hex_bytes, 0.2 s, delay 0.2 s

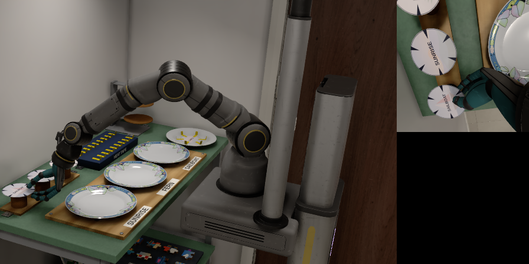R -416 687 1320, -89 42 -18, 42 91 8, 15, tips 13 26 104, 18 53 106, 4 54 105. Base. Camera 731, 3 34 94, 100 -8 0

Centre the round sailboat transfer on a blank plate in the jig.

800800800800800800E157FF8307FE7FF7AC80080A7BA805800800800
